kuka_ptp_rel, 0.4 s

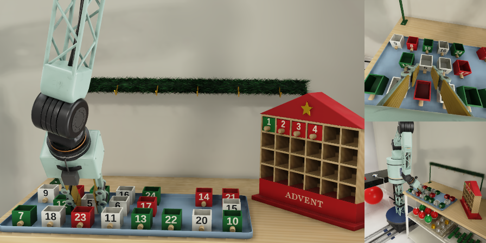R joints 28 67 127 79 37 -21, 514 -30 42, 1 67 -74, 100 -2 0, 43. Torso joints 341. Base. Camera 796 -1362 448, -4 99 -15, 100 4 1

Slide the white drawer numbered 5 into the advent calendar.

PTP_REL {A1 0.49, A2 -5.73, A3 0.47, A4 -7.03, A5 1.34, A6 8.72}
GRIP(33.1)
